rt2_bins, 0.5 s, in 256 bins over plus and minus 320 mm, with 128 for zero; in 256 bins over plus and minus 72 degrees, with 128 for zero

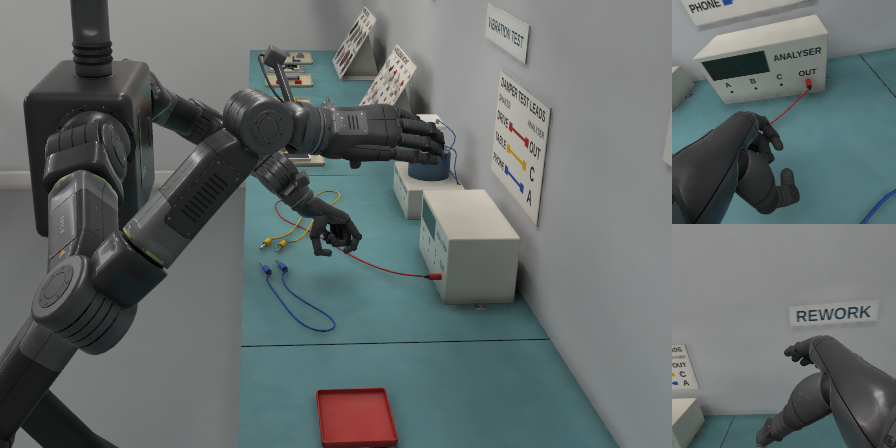R 453 -379 484, 49 63 -61, 87 -29 39, 96, tips 15 -12 123, 21 106 124, 4 106 125, -13 107 122, -28 104 102. L 439 189 70, 13 -40 -91, -95 -31 0, 14, tips 17 -26 107, 18 -68 108, 6 -44 74, -10 -40 66, -21 -39 59. Base. Camera 264 -1486 823, 9 92 -37, 100 -9 2

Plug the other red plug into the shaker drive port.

0 128 128 128 128 128 128 0 128 128 128 128 128 128 128 128 128 128 128 128 128 128 128 128 128 128 128 128 128 216 128 128 128 128 128 128 128 128 128 128 128 128 128 128 128 131 185 128
